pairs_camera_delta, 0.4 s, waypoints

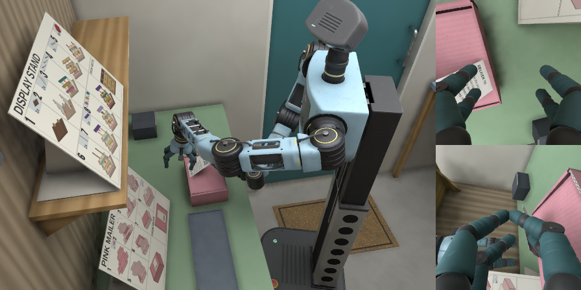R -21 35 1501, -71 -39 58, 23 66 72, 0, tips 19 -5 130, 19 8 130, -19 35 131, -19 3 129. L -153 71 1489, -15 70 69, -99 -9 -12, 79, tips 18 48 131, 19 -47 131, -19 -47 131, -19 48 131. Base. Camera 2068, -2 -71 -70

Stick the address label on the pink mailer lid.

R: position x=+7 y=+16 z=+17 rotation rx=+1.7 ry=+7.1 rz=-7.0 thumb thumb_x=+0 thumb_y=+1 thumb_z=-1 index index_x=+0 index_y=-3 index_z=-1 middle middle_x=+0 middle_y=+0 middle_z=+0 ring ring_x=+0 ring_y=+0 ring_z=+0 | L: position x=-1 y=+1 z=+33 grip=+1 thumb thumb_x=+0 thumb_y=+0 thumb_z=+0 index index_x=+0 index_y=-1 index_z=+0 middle middle_x=+0 middle_y=-1 middle_z=+0 ring ring_x=+0 ring_y=+1 ring_z=+0 | base forward=+0 left=+0 turn_left=+0.0
